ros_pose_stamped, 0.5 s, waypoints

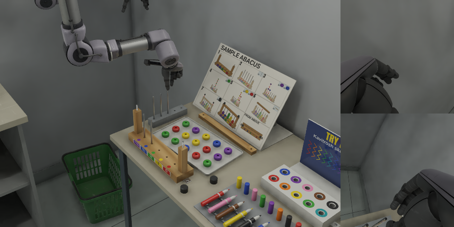R 404 -178 170, 1 1 -100, 50 87 2, 18, tips 15 31 124, 22 64 125, 5 63 125, -11 40 66, -27 37 59. L 425 338 315, 0 0 -100, -100 0 0, 96, tips 15 12 123, 26 -105 124, 5 -106 125, -16 -106 122, -40 -102 103. Base. Camera -143 -1648 1073, 29 78 -55, 93 -36 0
right_pose: {position: {x: 0.4036, y: -0.1784, z: 0.1703}, orientation: {x: 0.258, y: 0.966, z: 0.008, w: 0.002}}
right_gripper: {position: 0.0179}
right_thumb: {thumb_x: 0.0153, thumb_y: 0.0305, thumb_z: 0.1240}
right_index: {index_x: 0.0219, index_y: 0.0637, index_z: 0.1253}
right_middle: {middle_x: 0.0050, middle_y: 0.0631, middle_z: 0.1251}
right_ring: {ring_x: -0.0113, ring_y: 0.0401, ring_z: 0.0661}
right_little: {little_x: -0.0270, little_y: 0.0375, little_z: 0.0595}
left_pose: {position: {x: 0.4253, y: 0.3376, z: 0.3151}, orientation: {x: -0.707, y: 0.707, z: 0.000, w: 0.000}}
left_gripper: {position: 0.0960}
left_thumb: {thumb_x: 0.0150, thumb_y: 0.0120, thumb_z: 0.1231}
left_index: {index_x: 0.0259, index_y: -0.1054, index_z: 0.1244}
left_middle: {middle_x: 0.0050, middle_y: -0.1062, middle_z: 0.1253}
left_ring: {ring_x: -0.0161, ring_y: -0.1063, ring_z: 0.1217}
left_little: {little_x: -0.0397, little_y: -0.1020, little_z: 0.1032}
base: {forward: 0.0000, left: 0.0000, turn_left: 0.000}

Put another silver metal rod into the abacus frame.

right_pose: {position: {x: 0.4032, y: -0.1788, z: 0.0893}, orientation: {x: 0.258, y: 0.966, z: 0.007, w: 0.001}}
right_gripper: {position: 0.0116}
right_thumb: {thumb_x: 0.0154, thumb_y: 0.0349, thumb_z: 0.1233}
right_index: {index_x: 0.0217, index_y: 0.0595, index_z: 0.1244}
right_middle: {middle_x: 0.0050, middle_y: 0.0597, middle_z: 0.1243}
right_ring: {ring_x: -0.0113, ring_y: 0.0400, ring_z: 0.0643}
right_little: {little_x: -0.0270, little_y: 0.0385, little_z: 0.0594}
base: {forward: 0.0000, left: 0.0001, turn_left: 0.000}
